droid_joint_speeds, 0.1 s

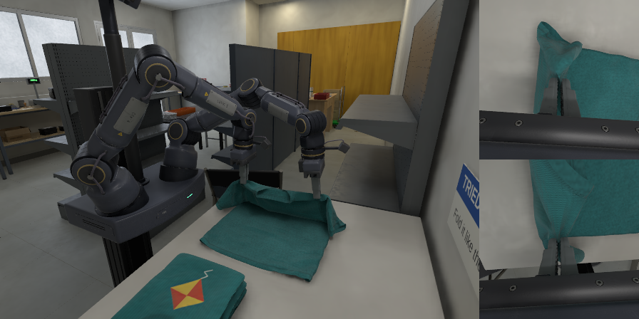R joints -38 51 11 88 -26 60 63, 387 117 928, -1 0 -100, 0 -100 0, 4. L joints 4 59 33 61 -53 71 -142, 642 116 927, 15 0 -99, 6 -100 1, 5. Torso joints 503. Base. Camera 770 -631 1302, -44 83 -33, 89 46 -3

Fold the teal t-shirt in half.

[-0.02, 0.01, 0.01, -0.05, 0.01, 0.04, 0.00, 0.95, 0.02, -0.02, 0.00, 0.00, 0.01, 0.01, -0.03, 1.00, 0.000, 0.000, 0.000, 0.00]
